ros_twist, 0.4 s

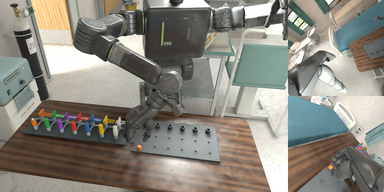R 516 -204 923, 0 0 -100, 21 -98 0, 26, tips 15 27 125, 24 68 126, 6 67 126, -10 40 66, -22 39 60. L 354 269 1225, 0 0 -100, -100 0 0, 96, tips 15 12 123, 21 -106 124, 4 -106 125, -13 -107 122, -28 -104 102. Base. Camera 1052 -239 1476, -82 8 -57, 9 100 0

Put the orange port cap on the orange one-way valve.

right_twist: {linear: {x: 0.001, y: 0.002, z: -0.060}, angular: {x: 0.00, y: 0.01, z: 0.00}}
right_gripper: {position: 0.010}
right_thumb: {thumb_x: -0.001, thumb_y: 0.016, thumb_z: 0.000}
right_index: {index_x: 0.000, index_y: -0.019, index_z: -0.001}
right_middle: {middle_x: 0.000, middle_y: -0.017, middle_z: 0.000}
right_ring: {ring_x: 0.000, ring_y: 0.000, ring_z: 0.000}
right_little: {little_x: 0.000, little_y: 0.000, little_z: 0.000}
left_twist: {linear: {x: 0.000, y: 0.000, z: 0.000}, angular: {x: 0.00, y: 0.00, z: 0.00}}
left_gripper: {position: 0.096}
left_thumb: {thumb_x: 0.000, thumb_y: 0.000, thumb_z: 0.000}
left_index: {index_x: 0.000, index_y: 0.000, index_z: 0.000}
left_middle: {middle_x: 0.000, middle_y: 0.000, middle_z: 0.000}
left_ring: {ring_x: 0.000, ring_y: 0.000, ring_z: 0.000}
left_little: {little_x: 0.000, little_y: 0.000, little_z: 0.000}
cmd_vel: {linear: {x: 0.000, y: 0.000}, angular: {z: 0.000}}
